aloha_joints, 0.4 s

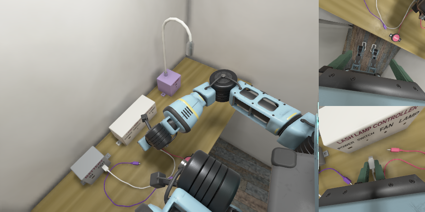R joints 110 34 -93 102 -127 85 93, 591 -180 875, 45 -19 -87, -38 -92 0, 17. L joints 144 13 -83 112 120 -92 101, 323 -9 1102, 0 0 -100, 0 -100 0, 110. Torso joints 400. Base. Camera 344 60 1582, 32 -49 -81, -89 -44 -8
[2.520, 0.224, -1.445, 1.954, 2.086, -1.602, 1.768, 1.00, 1.919, 0.595, -1.629, 1.774, -2.217, 1.484, 1.631, 0.15, 0.400, 0.000, 0.000, 0.000]

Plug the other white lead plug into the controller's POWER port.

[2.521, 0.224, -1.444, 1.954, 2.086, -1.602, 1.768, 1.00, 1.919, 0.514, -1.616, 1.645, -2.197, 1.368, 1.428, 0.00, 0.400, 0.000, 0.000, 0.000]
